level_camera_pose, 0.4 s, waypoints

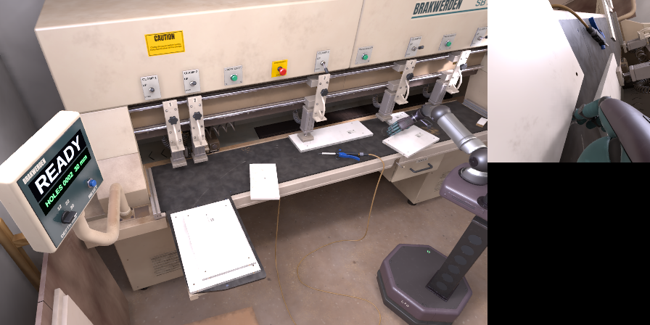R 1057 1311 1897, -27 88 39, -85 -3 -52, 96, tips 13 -12 123, 20 104 125, 4 106 125, -13 107 122, -28 104 102. Base. Camera 1327, 0 64 77, 100 0 0
R764828724473588539415497448096t500500500i500500500m500500500r500500500l500500500 B500500500

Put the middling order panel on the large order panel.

R770828714473588538415497448096t504499500i502504499r500499500l499500500
